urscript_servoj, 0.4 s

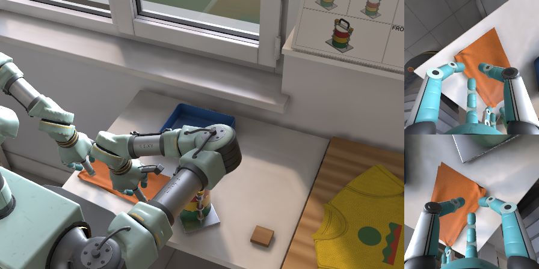R joints 93 12 -104 122 -141 101 84, 406 -3 47, 27 -2 -96, -96 4 -27, 31, tips 0 -23 147, 20 12 146, -20 12 147. L joints 111 37 -128 136 -133 75 85, 408 179 56, 26 1 -97, 96 6 26, 30, tips 0 23 147, 20 -12 147, -20 -11 147. Torso joints 266. Base. Camera -309 -677 1205, 60 38 -70, 50 -86 -4
servoj([1.6196, 0.2042, -1.8175, 2.1236, -2.4552, 1.7693, 1.4625]) # right
rq_move(200) # right
set_thumb([0.000, -0.023, 0.147]) # right
set_index([0.020, 0.012, 0.146]) # right
set_middle([-0.020, 0.012, 0.147]) # right
servoj([1.9417, 0.6446, -2.2323, 2.3676, -2.3296, 1.3156, 1.4833]) # left
rq_move(201) # left
set_thumb([0.000, 0.023, 0.147]) # left
set_index([0.020, -0.012, 0.147]) # left
set_middle([-0.020, -0.011, 0.147]) # left
set_torso([0.266])
set_base([0.000, 0.000, 0.0000])

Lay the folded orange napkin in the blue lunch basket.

servoj([1.6071, 0.1556, -1.7116, 1.9943, -2.3375, 1.8838, 1.6138]) # right
set_thumb([0.000, -0.023, 0.146]) # right
set_middle([-0.021, 0.012, 0.147]) # right
servoj([1.8879, 0.4587, -2.0967, 1.9245, -1.8889, 1.3112, 1.0861]) # left
set_base([0.000, 0.000, 0.0003])
